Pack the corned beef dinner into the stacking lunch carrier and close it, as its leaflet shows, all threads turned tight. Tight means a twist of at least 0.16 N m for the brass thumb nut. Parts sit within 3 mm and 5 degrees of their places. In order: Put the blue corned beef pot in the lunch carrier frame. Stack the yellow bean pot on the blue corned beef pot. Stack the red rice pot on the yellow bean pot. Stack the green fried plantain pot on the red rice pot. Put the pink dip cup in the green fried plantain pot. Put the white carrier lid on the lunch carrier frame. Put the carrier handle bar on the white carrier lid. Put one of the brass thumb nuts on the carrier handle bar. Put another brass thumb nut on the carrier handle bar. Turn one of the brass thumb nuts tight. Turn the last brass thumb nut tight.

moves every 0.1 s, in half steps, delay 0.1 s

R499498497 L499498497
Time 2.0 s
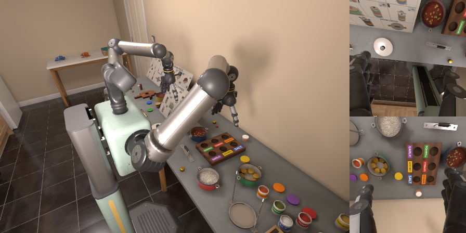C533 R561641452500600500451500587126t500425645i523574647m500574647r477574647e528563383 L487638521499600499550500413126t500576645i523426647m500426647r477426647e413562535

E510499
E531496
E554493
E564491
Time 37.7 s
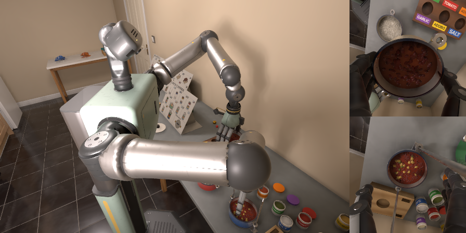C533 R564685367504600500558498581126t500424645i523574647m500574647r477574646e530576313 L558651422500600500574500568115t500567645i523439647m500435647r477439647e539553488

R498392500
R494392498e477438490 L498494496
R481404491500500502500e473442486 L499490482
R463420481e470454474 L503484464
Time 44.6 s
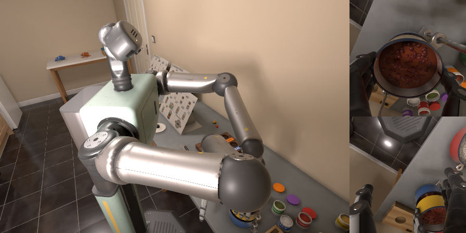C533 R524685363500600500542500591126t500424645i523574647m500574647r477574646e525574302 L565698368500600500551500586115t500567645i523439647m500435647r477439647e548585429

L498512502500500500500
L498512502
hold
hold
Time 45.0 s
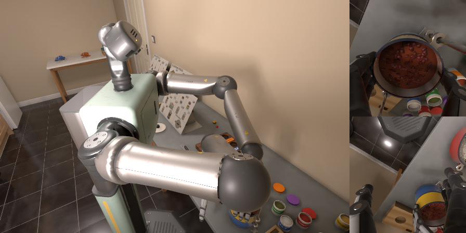C533 R524685364500600500542500591126t500424645i523574647m500574647r477574646e525574302 L565700368500600500551500586115t500567645i523439646m500435647r477439647e548587428

L498500502
hold
L498502502t500472503i500514501m500519503r500520502
Lt500491502i500505500m500506501r500507501
Lt500501500i500499500m500499500r500499500
hold
Li500499500m500499500r500499500
Lt500500501
Lt500502501i500497501m500497501r500497501
Lt500505500i500491500m500493500r500493500
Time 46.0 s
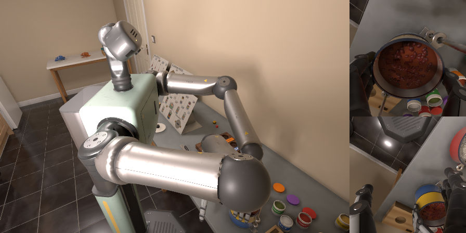C533 R524685363500600500542500591126t500424645i523574647m500574647r477574646e525574302 L565701368500600500551500586122t500571645i523436646m500431647r477435647e548588428

Lt500507500i500492501r500491500
Li500493500m500497500
Lt500501500
hold
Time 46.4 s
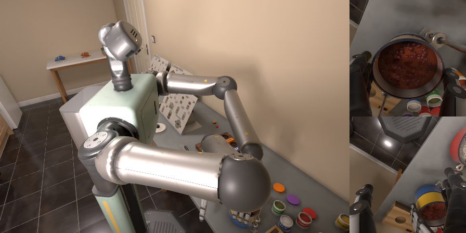C533 R524685363500600500542500591126t500424645i523574647m500574647r477574646e525574302 L565701368500600500551500586126t500578644i523427646m500425646r477426647e548588428

Lt500498500
Lt500499500
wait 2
L498486502
L498470502
L498450502
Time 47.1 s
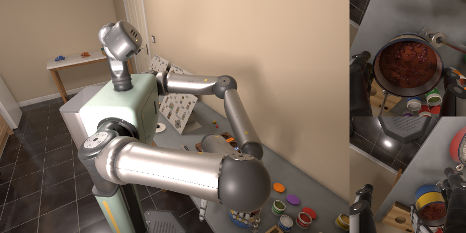C533 R524685363500600500542500591126t500424645i523574647m500574647r477574646e525574302 L565699368500600500551500586126t500576645i523426646m500426647r477426647e548587428

L498432504e499452510
L498412502e495440508
L498400502e493438512
L498394502e491438513
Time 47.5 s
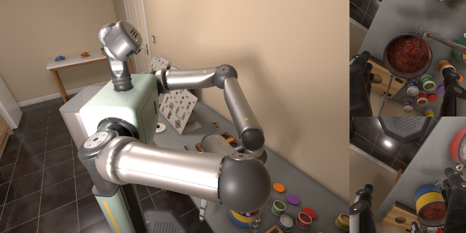C533 R524686364500600500542500591126t500424645i523574647m500574647r477574646e525574302 L565683368500600500551500586126t500576645i523426646m500426647r477426647e548577431

R500500504 L500392504e489438513
R505504520 L505398510500506502500e485438511
R509510541 L519410519500514502500e485444515
R515516567 L543442541502530500500e492466523
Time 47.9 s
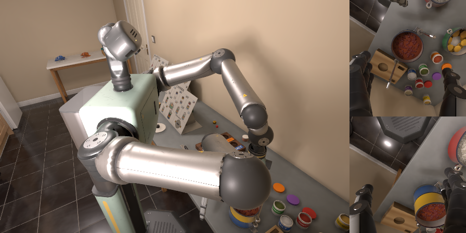C533 R525687367500600500542500591126t500424645i523574647m500574647r477574646e527575307 L567658370500600500555500583126t500576645i523426646m500426647r477426647e545559436

R520520588 L566476561500548500500e498480528
R519522600 L575506572500556500500
R515524601 L571524575500558498500
R511524597e517526594 L555540572500562498500
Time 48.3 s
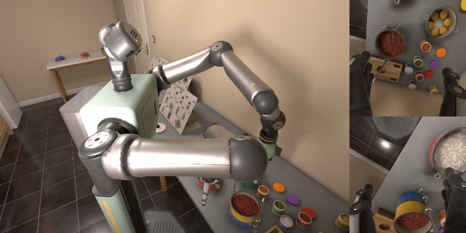C533 R530691385499600499542501591126t500424645i523574647m500574647r477574646e533579321 L581657382499600500580500560126t500576645i523426646m500426647r477426647e544556441

R509524597 L541548571500566500500e514522531
R507522595 L527554568500566498500e519540542
R507522593 L517562569500566498500e522554552
R507518573 L507562567500566498500e518550549
